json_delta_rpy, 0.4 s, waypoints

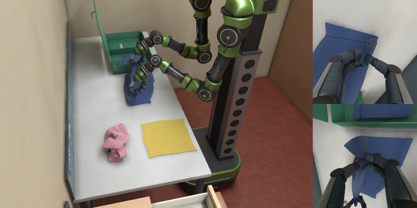R 468 -270 929, 31 -14 -94, -94 -17 -29, 0, tips 0 -5 141, 12 7 144, -12 7 144. L 512 -47 874, 31 -1 -95, 93 20 30, 0, tips 0 7 141, 12 -9 144, -12 -8 144. Base. Camera 723 1332 1953, -19 -74 -65, -97 24 1

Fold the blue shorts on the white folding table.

{"right": {"position": {"x": -41.4, "y": -1.9, "z": -26.3}, "rotation": {"roll": 5.6, "pitch": -2.2, "yaw": 0.0}, "thumb": {"thumb_x": 0.0, "thumb_y": 21.9, "thumb_z": -14.0}, "index": {"index_x": 0.0, "index_y": -16.6, "index_z": -8.8}, "middle": {"middle_x": 0.0, "middle_y": -18.6, "middle_z": -9.7}}, "left": {"position": {"x": -21.7, "y": 0.1, "z": -11.6}, "rotation": {"roll": 0.0, "pitch": -2.0, "yaw": 0.0}, "thumb": {"thumb_x": 0.0, "thumb_y": -20.3, "thumb_z": -11.9}, "index": {"index_x": 0.0, "index_y": 17.3, "index_z": -8.3}, "middle": {"middle_x": 0.0, "middle_y": 17.2, "middle_z": -8.1}}, "base": {"forward": 0.2, "left": -0.4, "turn_left": 0.0}}
